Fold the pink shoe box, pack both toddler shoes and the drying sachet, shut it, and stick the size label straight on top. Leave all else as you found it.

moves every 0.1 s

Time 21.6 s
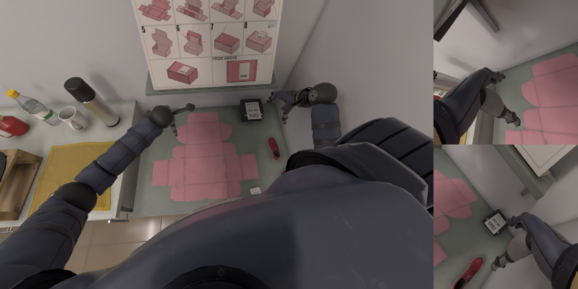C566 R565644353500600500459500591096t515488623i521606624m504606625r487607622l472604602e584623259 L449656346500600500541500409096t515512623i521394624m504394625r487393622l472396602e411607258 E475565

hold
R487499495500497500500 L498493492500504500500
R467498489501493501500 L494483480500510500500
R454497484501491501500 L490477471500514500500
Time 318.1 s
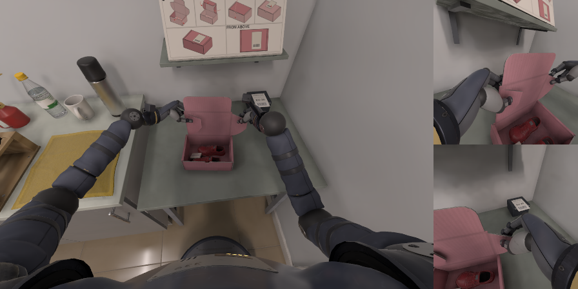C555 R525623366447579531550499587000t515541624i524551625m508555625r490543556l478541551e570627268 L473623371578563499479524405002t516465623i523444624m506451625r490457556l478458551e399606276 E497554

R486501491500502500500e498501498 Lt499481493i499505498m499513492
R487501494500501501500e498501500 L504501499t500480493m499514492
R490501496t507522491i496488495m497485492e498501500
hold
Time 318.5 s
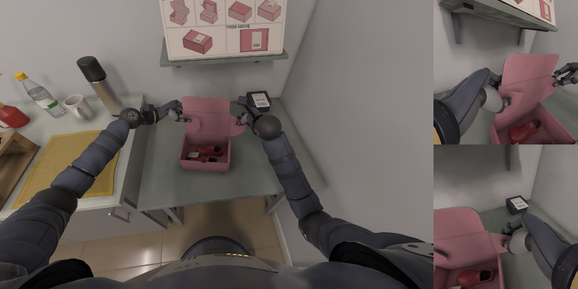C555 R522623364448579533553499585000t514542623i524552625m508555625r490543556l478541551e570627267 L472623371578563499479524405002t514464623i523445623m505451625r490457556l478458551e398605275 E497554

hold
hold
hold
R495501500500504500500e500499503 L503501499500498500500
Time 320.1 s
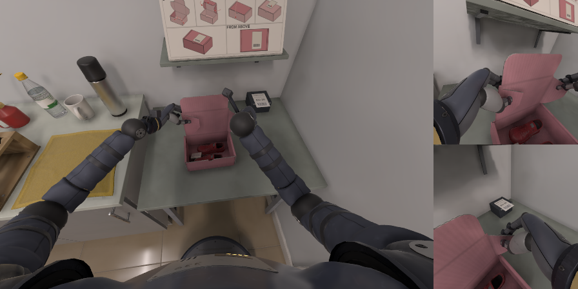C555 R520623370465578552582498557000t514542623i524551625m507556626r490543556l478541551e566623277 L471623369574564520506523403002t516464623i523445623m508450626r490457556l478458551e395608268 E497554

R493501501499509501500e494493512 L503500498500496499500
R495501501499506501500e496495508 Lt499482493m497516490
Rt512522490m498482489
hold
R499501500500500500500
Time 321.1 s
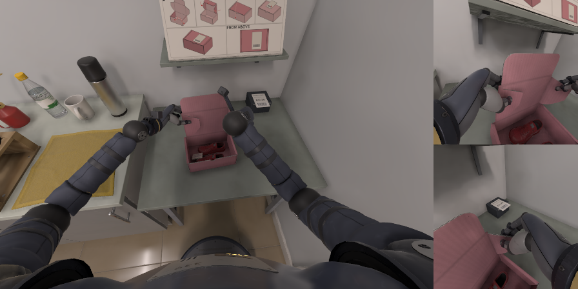C555 R519623371469578554586499551000t514540624i524551625m504555625r490543556l478541551e565621281 L471623368574564522509523403002t515464623i522444623m506450625r490457556l478458551e396609266 E497554

R497502496499497498500t500498500i501502500m504502500
R496502496500497497500t500499500i500499499m501500499
R496501496500498497500t500498500i500500499m500500499
R496501495499497498500t500496500i499503499m500503499
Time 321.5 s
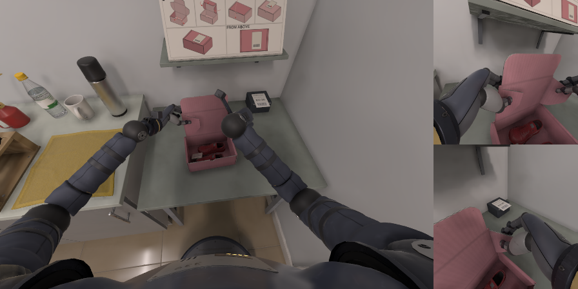C555 R518624369471580552584495554003t515539624i525556626m508558625r490543556l478541551e565621280 L471623368574564522509523403002t515464623i522445623m507450625r490457556l478458551e396609266 E497554

R495501495499497499500t500492501i500510500m500508500r500499502l500499501
R494501495500497500500t500495501i499506499m499505500r500498506l501498505
R494500495500496500500t501493501i499509499m499507500r500498504l501499504
R495500495500496500500i498505499m498503499r500497504
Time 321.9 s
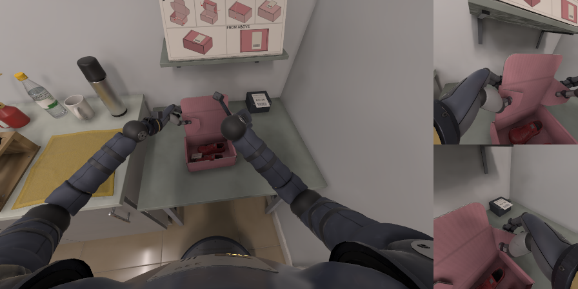C555 R516624367469581551581494558020t515532625i525567625m507568626r490541560l478540555e566622280 L471623368574564522509523403002t515464623i522445623m507450625r490457556l478458551e396609266 E497554

R495500496500496500500t500493500i498506499m498505499r500498504l501498503
R495500495500496500500t500494500i498504499m498503499l501498503
R493501495500496500500t500495499i499504499m499503499
R492501494500496500500t500494500i499503500m500503499r500501502l500500501
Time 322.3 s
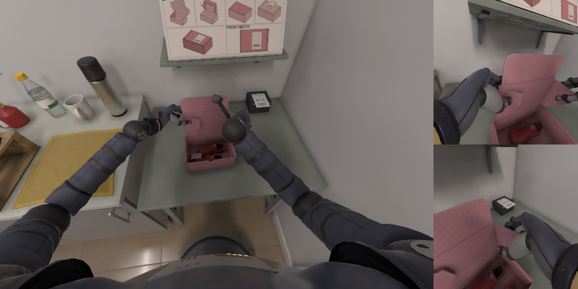C555 R514624365467581549578494562037t515524624i522576624m505576625r490539564l479538558e567622279 L471623368574564522509523403002t515464623i522445623m507450625r490457556l478458551e396609266 E497554

R492500494500496500500t500496500l500501501 Lt499483494
R491500494500495500500t500495500i500501500m501501499
R489501494500494500500i500498500m501500500l500501501
R488501494499494500500t500496500i500498500m501501500r500500501
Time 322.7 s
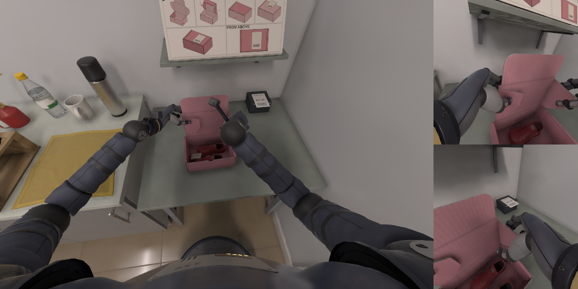C555 R511624362464581547574494567047t515519624i521584624m506579624r490540566l479539559e567623278 L471623368574564522509523403002t515465623i522445623m507450625r490457556l478458551e396609266 E497554

R487501495499494500500t500497500i501495501m501500501l500500501e501499502
R486501496500493501500t500497500e502498503
R484501498500492501500i501492501e505495507
R482501500500492500500i501489500e506492512
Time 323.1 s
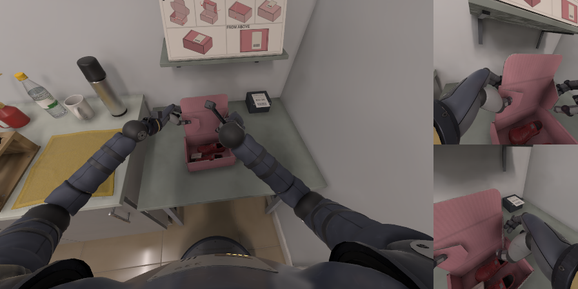C555 R505624360459581543567494574051t515515624i521584625m506580625r490540566l479539560e568622279 L471623368574564522509523403002t515465623i522445623m507450625r490457556l478458551e395609266 E497554

R489500501i502491500e504494509
Ri502494499
hold
Ri502498500
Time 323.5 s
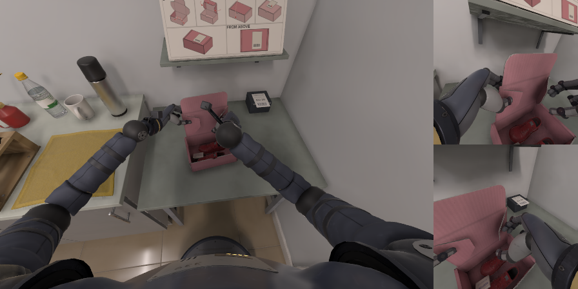C555 R503624360458581542565494576047t515515624i523575625m507580625r490540566l479539560e569620281 L471623368574563522509523403002t516465624i522445623m507451625r490457556l478458551e396609266 E497554

Ri501500500
Ri501501500
R502500500500498500500t500496500i501506500m500503500
R512500498499494498500i500508500
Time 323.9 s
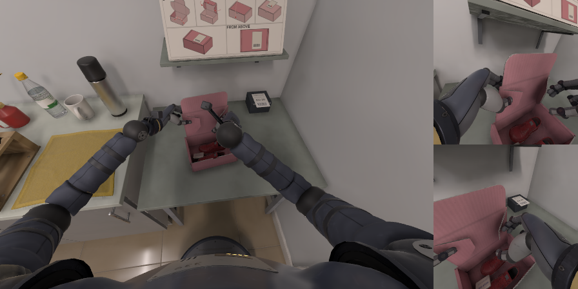C555 R503624360458581541564494577049t515514624i524576625m507580625r490540566l479539560e570620281 L471623368574563522509523403002t516465624i522445623m507451625r490457556l478458551e396609266 E497554

R522501496499489497500i500507501 Lt498488496i500501499m498514491
R525501498500485498500t500495500i500509500m500504500
R523501501500484499500i500508500m500504500
R521501503500483499500 Lm499513491
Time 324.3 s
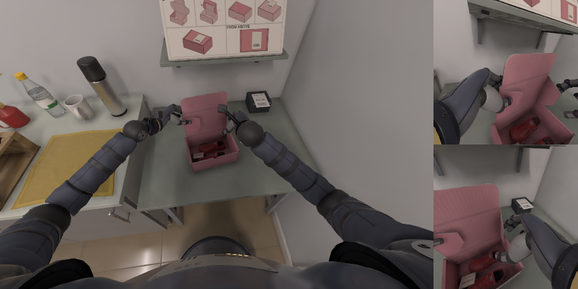C555 R512624359453583532547493588062t514509624i524587625m507585625r490540566l479539560e585617278 L471623368574563522509523403002t515465624i523444623m505451625r490457556l478458551e396610266 E497554

R518500505500484500500e536483497 L501501501t499488496
R512499504500491500500i500498500
R505499501500497500500i500497500 Lt499487495i500502499m499514491
Ri500496500 Lt499484495i500504499m498515491
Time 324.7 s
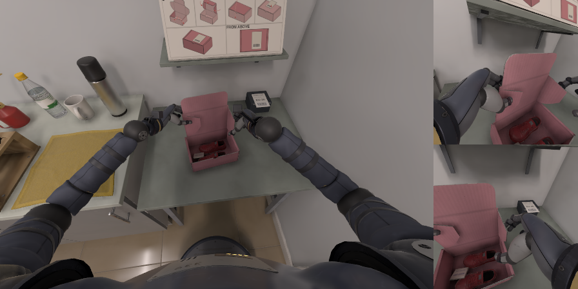C555 R517624360449583524533492594065t515507624i524589625m507586625r490540566l479539560e594612277 L472623369574563522509523403002t516465624i523444623m506451624r490457556l478458551e396610266 E497554

R499500500 Lt498487496i500502500m499514492
Lt498488497m499513492
Ri499498500 Lt498487496m498514491
Lt499484494i499503498m499515490
Ri500498500 Lt499481493i499505498m498516489
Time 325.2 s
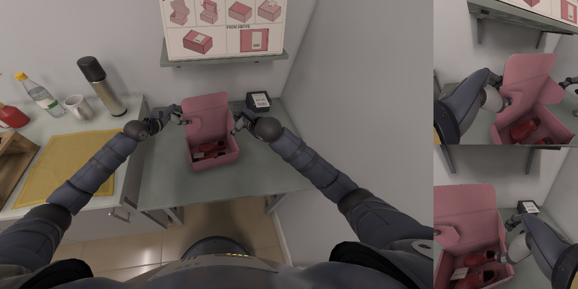C555 R517624360449583524533492594063t515507624i523586625m507586625r490540566l479539560e595613277 L472623369574563522509523403002t516465624i522445623m506451625r490457556l478458551e396610267 E497554

Lt499480492
Lt499481493
hold
Ri500499501
R499500500e494506497
Re484516490
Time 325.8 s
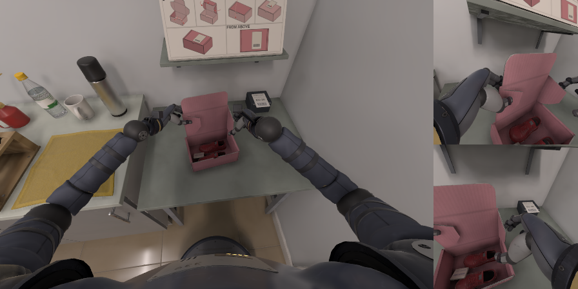C555 R517624360449583524533492594063t515507624i524585626m507586625r490540566l479539560e593613277 L472623369574563522509523403002t516465624i522445623m507451625r490457556l478458551e396610267 E497554

Re476522485
Re471522484
Re469521484
Ri500500499e467519485
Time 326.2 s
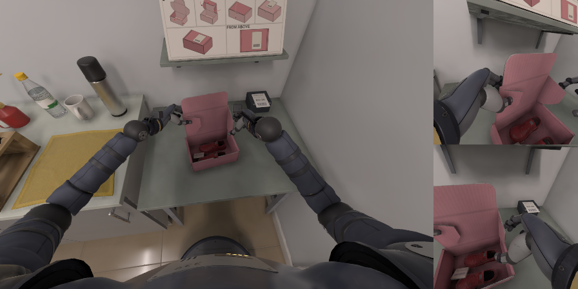C555 R517624360449583524532493594063t515507624i524585626m507586625r490540566l479539560e582623270 L472623369574563522509523403002t516465624i522445623m507451625r490457556l478458551e396610267 E497554

Re471515487 Lt498484494i500504499m498515490
Lt498481493i500505498m498516489
hold
hold
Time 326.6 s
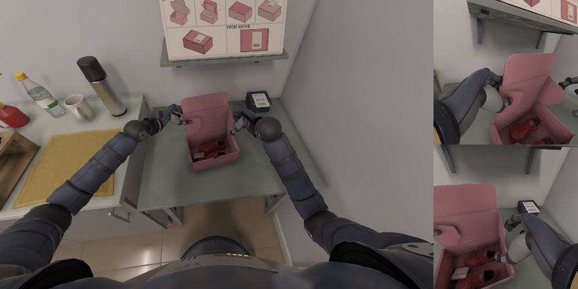C555 R517624360449583524533492594063t515507624i524585625m507586625r490540566l479539560e574627267 L472623369574563522509523403002t516465624i523445623m506451625r490457556l478458551e396610267 E497554

R510500504500494500500i500501500 L501500502500501500500i499504498
R519500507500487500500 L501500503500503500500
R523499508503485501500 L503500504500503500500t497484494i499503498m499515490
R522498506506487501500 L504500504500503500500t497488496i500501500m499513492
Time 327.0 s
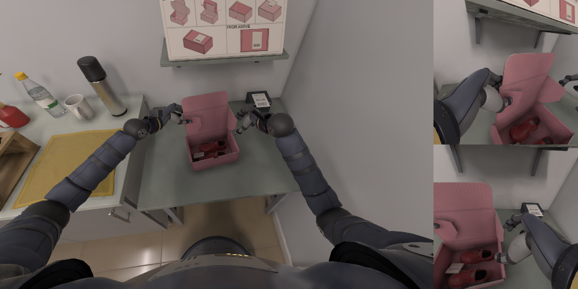C555 R524624362446582518518491598064t515507624i524586625m507586625r490540566l479539560e584623268 L472623369575563520506523403002t516465624i523445623m506451625r490457556l478458551e396608268 E497554

R520498504507488501500 L504500503500503500500
R519497504508488502500 L502501503500503500500
R515497505509488502500 L502501504500504500500i500502499
R510498506508489503500 L502500504500504501500
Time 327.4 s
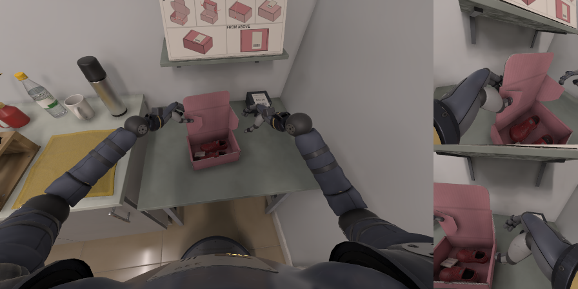C555 R531623364441579517500479598064t515507624i524586625m507586625r490540566l479539560e596618266 L474623371576563515501523403003t516465624i523444623m506452625r490457556l478458551e395605272 E497554

R500497510508489505500 L503500503500503500500t497486496i499503499
R490496514508488506500 L502501503500502500500t497487495i499502499m499512492
R484496516507487507500 L501501502
R484496516507488507500 L501501502500501500500t498485494i500503498m499513491
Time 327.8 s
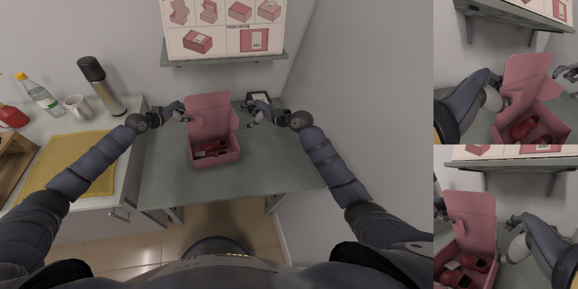C555 R528621370432572514484467593064t515507624i524586625m507586625r490540566l479539560e597615270 L474623372576563513497523403002t515465624i523444623m506452624r490457556l478458551e395604274 E497554

R490497510505493504500 Lt497488496i500502499m499512492
R496499503 Lt497485495i500503499m499513492
L501500499t497487496i500502500m499512493
Lt497485495i499503499m498513492
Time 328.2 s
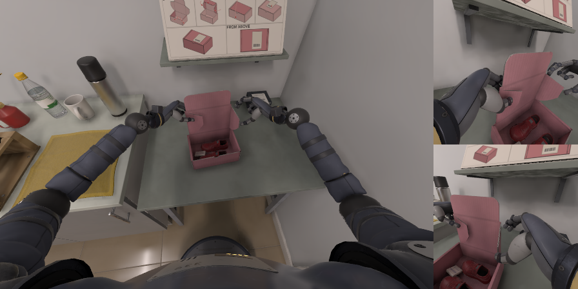C555 R525620372429569513480462590064t515507624i524586625m507586625r490540566l479539560e596614273 L474623372576563512496523403003t516466624i523444623m506452624r490457556l478458551e396604274 E497554

Lt497487496m499512493
Li500502500
R498501503499496501500 Li500502500
R494501509498489502500 Lt497484495i500503499m499513492
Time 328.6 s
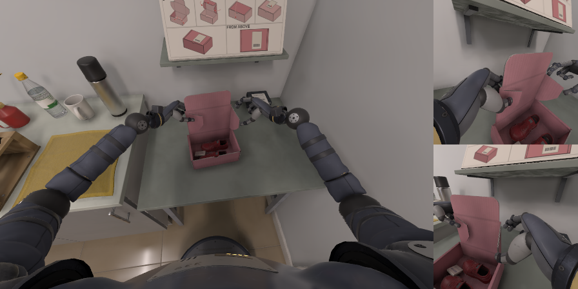C555 R525620372428569510478463590064t515507624i524586625m507586625r490540566l479539560e595614274 L474623372576563512496523403003t515466624i523444623m505452624r490457556l478458551e396604274 E497554

R491501512498485503500 Lt497487496i500502499m500512493
R489501512498485504500
R487500506497486504500 Lt497485495m498512492
R483500498497487504500t501502500 Lt498482494i499503499m499512492
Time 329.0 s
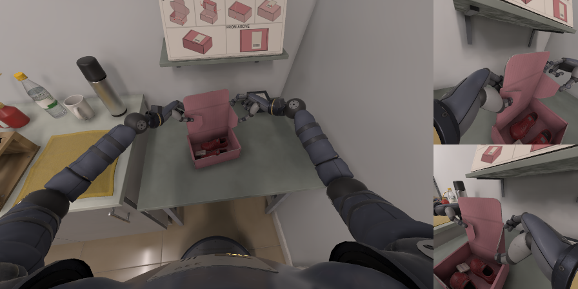C555 R521620377424564493462464585065t514506624i521587625m507586625r490540566l479539560e588610285 L473623372576564513497523403003t515467624i523445623m506453624r490457556l478458551e395604273 E497554

R479502494497488503500i502499501 Lt498479492i499504498m498513491
R475505492497487502500i504499501 Lt498477491
R476506492496489501500t500506500i504494501m500495500 Lt503474490m499508496
R481507492
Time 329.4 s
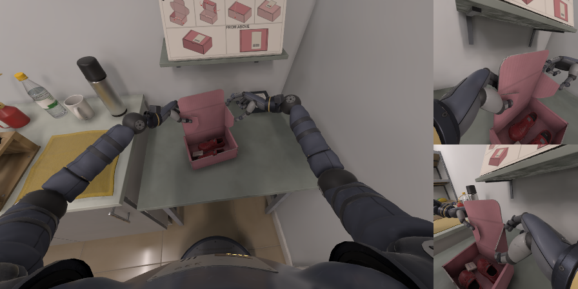C555 R517619376422560481454464581061t515509624i520584624m506585625r490540566l479539560e583609290 L472623372575564513497523403005t514472625i522448621m507454622r490457556l478458551e394603273 E497554

R484507493498497498500t500505500i504495501m500495500
R485507493498498498500t500504500i504498501m500495500
R486506493498498498500t500504500i503499502m500495500
R487507494498499498500t500504500i503501502m500495500
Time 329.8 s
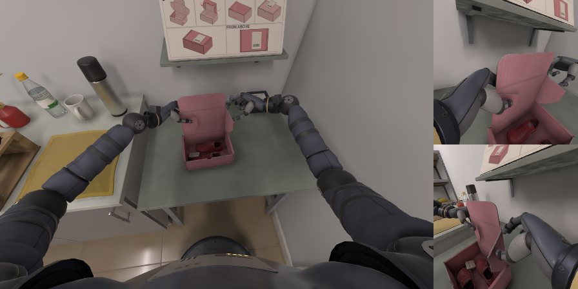C555 R515619376422560481454466582041t515515624i521565622m506578625r490540566l479539560e583609290 L472623372575564512497523403005t513470624i522447621m507453624r490457556l478458551e394603274 E497554

R488508495498500498500t500504500i502510503m500495500
R489508495498500498500t500504500m500495500
R489508495498500498500t500505500m500495500
R488509495498500498500t500505500m500495500
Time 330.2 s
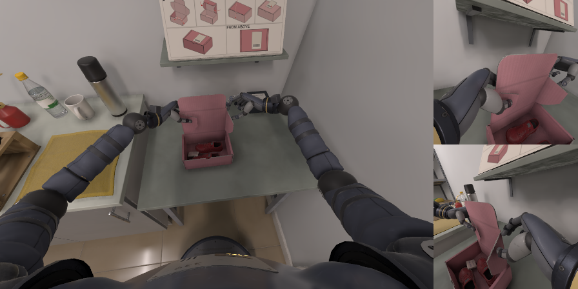C555 R515619375422560482456467584031t515520624i522561621m506572625r490540566l479539560e584610289 L472623372575564512497523403005t512470624i522447621m507453624r490457556l478458551e394603274 E497554

R488509495498500498500t500505500m500495500
R488509495497500498500t500505500m500495500
R487509495497500498500t500505500m500495500
R487508495498501498500t500505500m500495500
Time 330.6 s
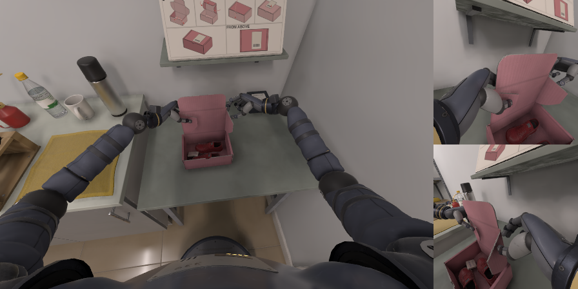C555 R515620375422560483458470586023t515525624i522560621m506566625r490540566l479539560e584610288 L472623372575564512497523403005t512470624i522447622m507453624r490457556l478458551e394603274 E497554

R487508495t500505500m500495500
R486509495498500498500t500505500m500495500
R486509495498501498500t500505500m500495500
R486510494498501498500t500505500m500495500
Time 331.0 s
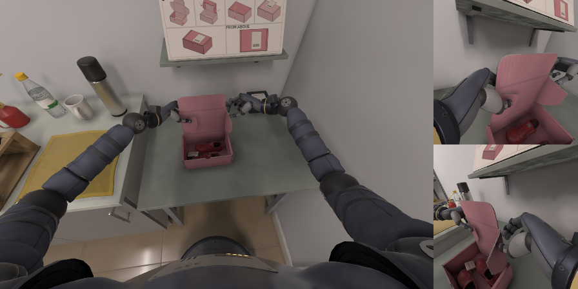C555 R514620376422561485461471587014t514531624i522560620m506560625r490540566l479539560e585610288 L472623372575565513497523403005t512470624i522447622m507453624r490457556l478458551e394603274 E497554

R485510494498500498500t501505500m500495500
R485510494497500498500t501505500m500495500
R485509494t501505500m500495500
R485509494498500499500t500505500
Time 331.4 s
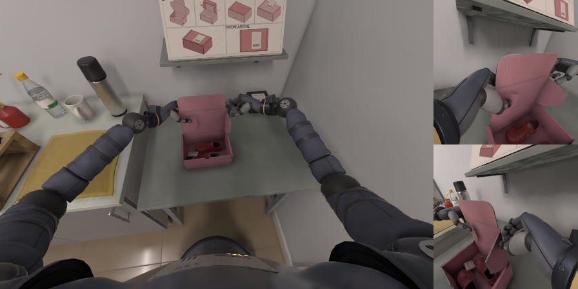C555 R514621375422561487464473589004t515536625i521559620m506552625r490540566l479539560e586611287 L472623372575565513497523403005t512470624i522447622m507452624r490457556l478458551e394603274 E497554

R485509494498501499500t500506500
R484509494498501498500t501503500i502513506
Rt502509497i502510506m500496498r500500499l500500499
Rt503516493i501506505m499492496r500500497l501500497
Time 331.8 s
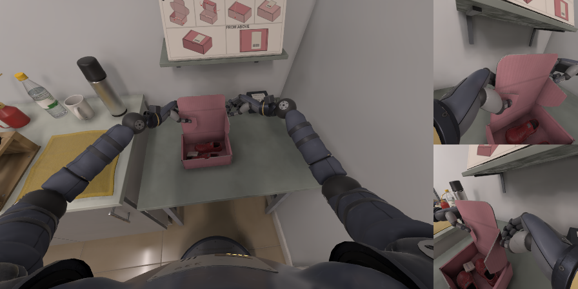C555 R513621375422562489467474591000t514541625i521556619m506551625r490540566l479539560e586611286 L472623372575565513497523403005t512470624i522447622m508452624r490457556l478458551e394603274 E497554

Rt503521490i501506504m499489494
R487508495m499490494r500500497l501501497
Rr500500497l501500497
Rt502517492r500500497l500500498
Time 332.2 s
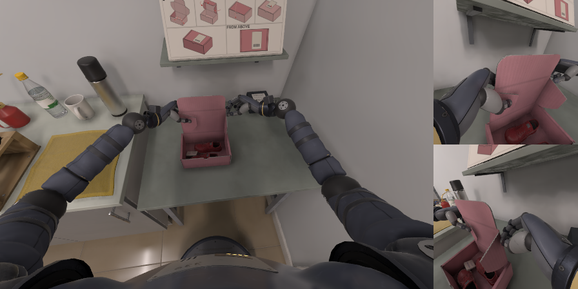C555 R513621375422562488466475591000t516544623i522553619m508550625r490540562l479539556e586611286 L472623372575565513497523403005t511470624i522447622m508452624r490457556l478458551e394603274 E497554

Rl500500498
R492506495t501514494i501507504m498493496l500501499
R498506496t500503498i502507506m498500498r500500502l500500502
R504504497t499493501i501504505m499507500l500500503
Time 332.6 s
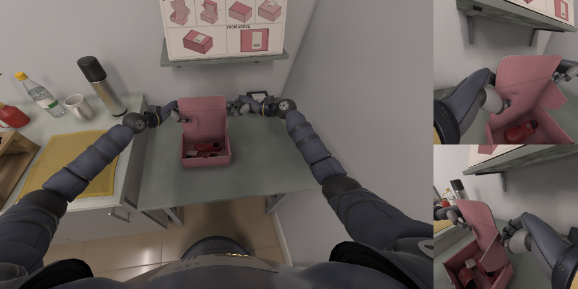C555 R514622375423562488465475590000t516543623i522552619m507550624r491540561l479540554e587611285 L472623372576564512497523403005t511469624i522447622m508451624r490457556l478458551e395603274 E497554

R509502498t499491502i502507506m500509501r499501504
R511501499t500493501i502509505m500508501r499501504l500500502
R512500499i503510505r500500502l500500502 Lt505476491i499504499m497513493
R509499499t500496500i502511503m500503500r500500502
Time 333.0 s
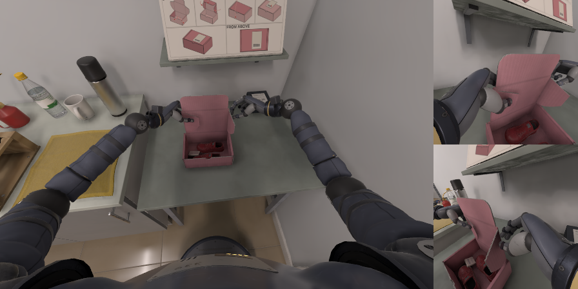C555 R519622374423562487465475590009t515535624i524559625m507559625r490540565l479540558e589611284 L474623372576564512496523403004t513467624i523445623m507450625r490457556l478458551e395604274 E497554

R506499500500501499500t500498500i501506501m500501500r500500501l500500501 Lt503481493i499503499m498512493
R504500500501502499500t500496500i499502499m500504500l500500501 Lt503485495i500502499m500511494
R502500500501502499500t500499500i499498499m500501500
R501499500501502499500t500495500i499502499m500505500 Lt502485495i500503499
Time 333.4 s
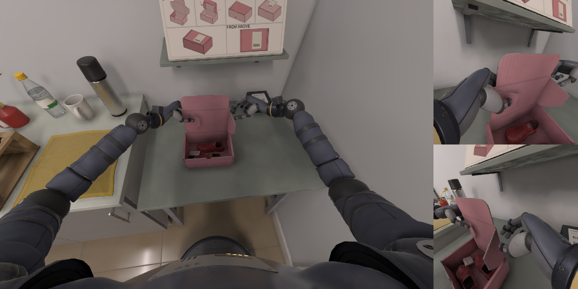C555 R520622374423563489466475591017t515531624i524564626m507563625r490540566l478539559e590611283 L475623372576563512496523403005t514467624i522445623m508450625r490457556l478458551e396604274 E497554

R501499500502502499500t500498500i500500499m500502500 Lm498510494
R501500500502502499500t500494500i500505500m500506500
R500499500501502499500t500498500i500502500m500502500
R500499500501502499500t500494500i500506500m500506500
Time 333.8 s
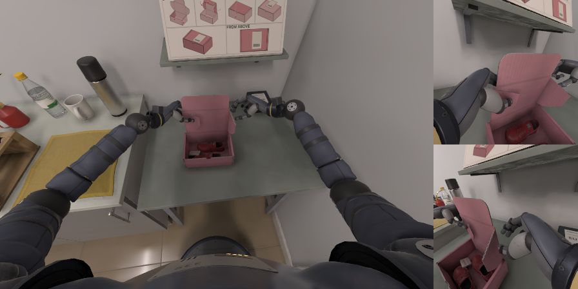C555 R521621374424564492468473591024t515527624i524567625m507567625r490540566l478540559e591611282 L475623372576563512496523403005t514467624i523445623m509450625r490457556l478458551e396604274 E497554

R500499500502502499500t500498500i500501500m500501500
R500499500502502499500t500494500i500506500m500506500 Lt499484495m497510495
R500500500501502499500t500498500i500501500m500501500
R500500500501502499500t500494500i500506500m500506500
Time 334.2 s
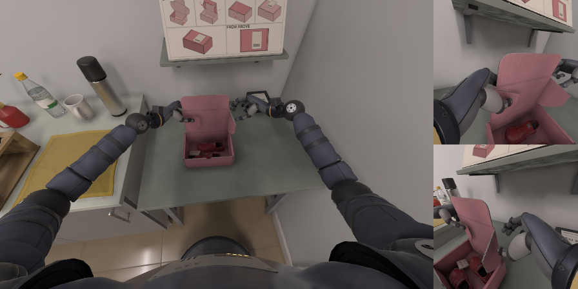C555 R521621375425566497471472591035t515522624i524572625m507572625r490540566l478540559e592611281 L475623372576563512496523403005t514467624i523445623m508450625r490457556l478458551e396604274 E497554

R501499500502502499500t500498500i500501500m500501500
Rt500494500i500506500m500506500
R500499500501501499500t500498500i500501500m500501500 Lt498485495
R500499501501502499500t500493500i500506500m500506500
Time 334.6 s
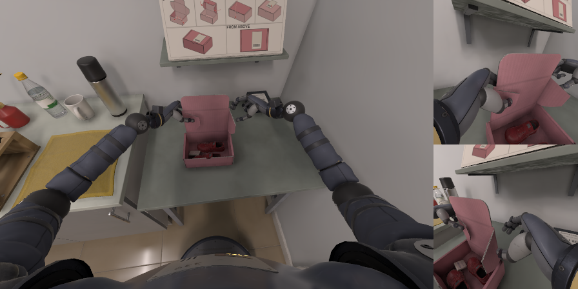C555 R521621375426567500473470592044t514517624i524577625m507577625r490540566l478540559e592612281 L475623372576563512497523403005t513467624i523445623m508450625r490457556l478458551e396604274 E497554

R500500500502502499500t501499500i500501500m500501500
R500500500502502499500t501494500i500507500m500507500
R501499500501502499500t500499500i500501500m500501500
R501499500501502499500t500493500i500507500m500507500
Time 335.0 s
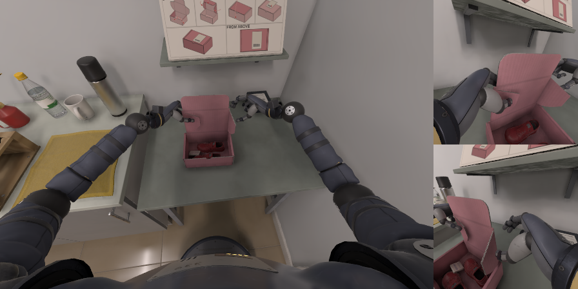C555 R521621375427568504475469592054t515513624i524582625m507582625r490540566l478540559e593612280 L475623372576563512497523403005t513467624i523445623m508450625r490457556l478458551e396604274 E497554

R500500500502502499500t500499500i500501500m500501500
R500500500502502499500t500493500i500507500m500507500
R500499500501502499500t500499500i500501500m500501500
R500499500501502499500t500493500i500506500m500506500 Lt497485495i500502499
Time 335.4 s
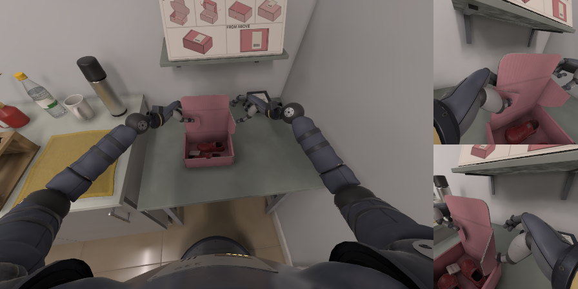C555 R521620376428569507478467592064t515508624i524587626m507587625r490540566l478540559e593612279 L475623372576563512497523403005t513467624i523445623m508450625r490457556l478458551e396604274 E497554

R500499500
R500499500501501499500i500504500
hold
hold
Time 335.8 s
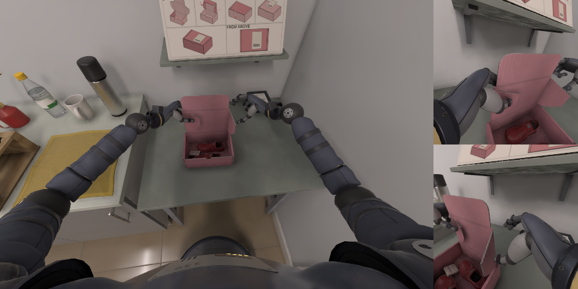C555 R522620376429570509479466592073t515503624i524591626m507591625r490540566l478540559e593612278 L475623372576563512497523403005t513468624i523445623m508450625r490457556l478458551e396604274 E497554

R494500496500499502500
R488501492499497505500
R486502491498494505500
R485502494497493505500
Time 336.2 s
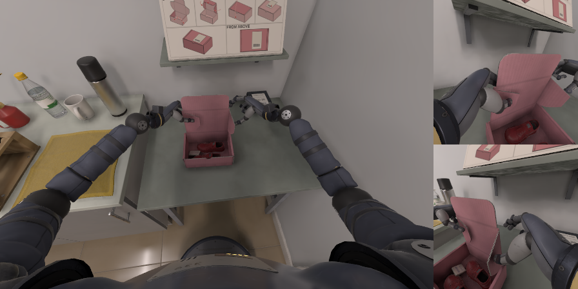C555 R517621373425566505476466591073t515503624i524591626m507591625r490540566l478540559e592614278 L475623372576563512497523403005t513468624i523445623m508450625r490457556l478458551e396604274 E497554

R483501497497493505500
R484501499496494504500t500503500i500497500m499498500
R487501500497496503500t501506500i500498500m499497500r500500499
R491501500498498501500t501513500i499495500m500494500r500500497l501500498
